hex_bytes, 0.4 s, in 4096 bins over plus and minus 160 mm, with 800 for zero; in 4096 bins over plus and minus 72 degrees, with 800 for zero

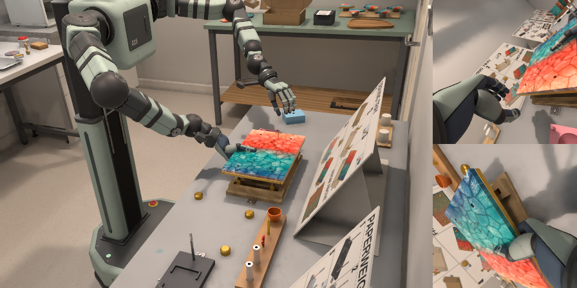R 64 625 1028, 96 -14 -26, 12 99 -10, 2, tips 12 29 104, 18 44 106, 3 44 105, -10 43 101. L 171 575 1194, 22 87 -44, -40 49 78, 36, tips 13 -15 104, 17 -64 105, 4 -64 105, -10 -64 102. Base. Camera 700, -3 49 87, 100 7 0

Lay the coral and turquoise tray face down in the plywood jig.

80382C7F4800800800FFF8008008008008008008008008008008008008008008008008008008C9800800800800800800800800800800800800800800800
